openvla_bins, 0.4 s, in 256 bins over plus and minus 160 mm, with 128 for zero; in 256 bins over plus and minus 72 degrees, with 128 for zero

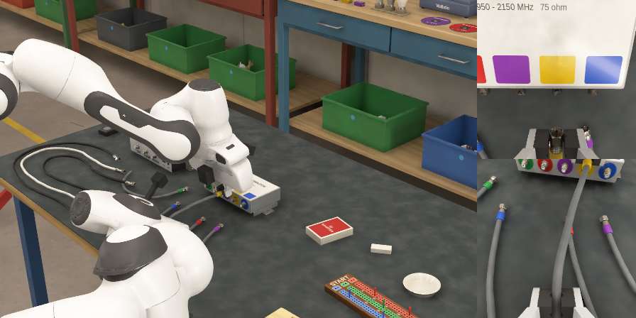R -168 146 1823, 53 17 83, 79 24 -56, 7. L -36 72 1907, 14 84 52, 65 31 -69, 12. Camera 968, -3 -90 -44

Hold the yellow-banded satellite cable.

129 128 128 127 128 128 11 129 129 129 127 129 127 24
